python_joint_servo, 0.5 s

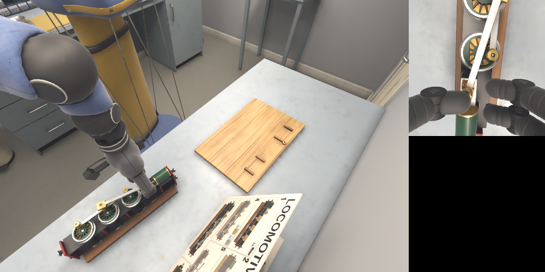R joints 94 85 -113 108 -70 -6 -42, 546 -657 120, 2 0 -100, -90 43 -2, 13, tips 0 -18 155, 15 18 161, -15 18 160. Torso joints 923. Camera 819 -808 633, -27 55 -79, 92 39 -3
arm.servo_j([1.633, 1.477, -1.967, 1.882, -1.230, -0.106, -0.735])
arm.gripper.move(0.013)
arm.move_thumb(0.000, -0.018, 0.155)
arm.move_index(0.015, 0.018, 0.161)
arm.move_middle(-0.015, 0.018, 0.160)
torso.move(0.923)

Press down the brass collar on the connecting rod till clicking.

arm.servo_j([1.637, 1.457, -1.943, 1.868, -1.266, -0.084, -0.727])
arm.gripper.move(0.019)
arm.move_thumb(0.000, -0.022, 0.161)
arm.move_index(0.015, 0.019, 0.161)
